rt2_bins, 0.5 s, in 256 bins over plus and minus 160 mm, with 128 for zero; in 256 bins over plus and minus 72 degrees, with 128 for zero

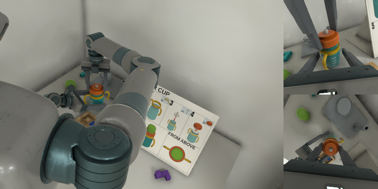R 686 6 122, -7 -3 -100, 21 -98 1, 70. L 691 1 41, 70 -58 -42, -64 -77 0, 98. Base. Camera -168 -324 986, 72 9 -69, 23 -97 12

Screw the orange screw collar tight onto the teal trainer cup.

0 128 128 124 130 120 128 136 128 128 128 128 128 128 60 128 128 128
